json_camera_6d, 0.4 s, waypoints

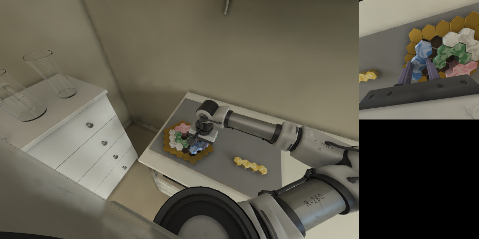R 96 121 624, 0 66 75, -89 -34 30, 34. Base. Camera 624, 0 -66 -75
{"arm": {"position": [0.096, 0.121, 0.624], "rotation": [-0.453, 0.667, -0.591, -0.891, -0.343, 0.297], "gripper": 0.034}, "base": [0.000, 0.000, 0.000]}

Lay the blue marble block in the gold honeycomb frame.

{"arm": {"position": [0.090, 0.124, 0.633], "rotation": [-0.450, 0.669, -0.592, -0.893, -0.341, 0.294], "gripper": 0.000}, "base": [0.000, 0.000, 0.000]}
